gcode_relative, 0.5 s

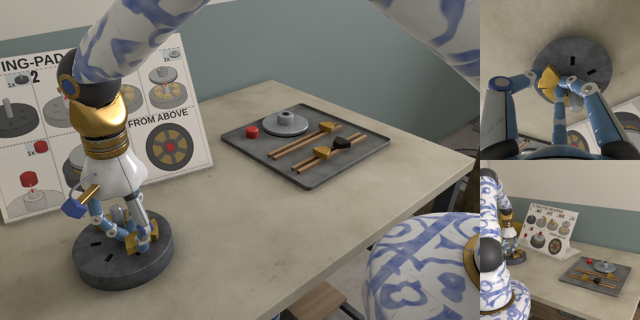R 506 308 65, 0 -1 -100, 100 10 -1, 18, tips 0 -39 146, 6 2 146, -5 2 147. Base. Camera 27 452 479, 67 -52 -53, -62 -78 -3

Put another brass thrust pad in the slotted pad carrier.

G91 G1 X1.9 Y1.6 Z-4.9 A0.0 B0.0 C-0.5 S21.5
